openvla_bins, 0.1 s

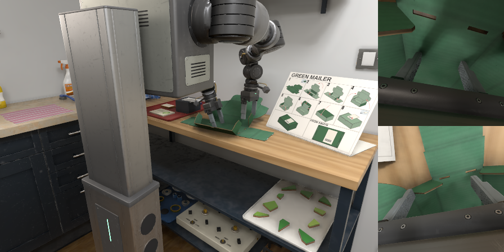R 295 -56 1217, -3 97 26, -60 19 -78, 110. L 153 -14 1283, 31 94 11, 58 -28 76, 73. Base. Camera 429, -3 -94 -33

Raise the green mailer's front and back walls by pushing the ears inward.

123 128 121 124 127 131 254 128 128 128 128 128 128 170 128 128 128
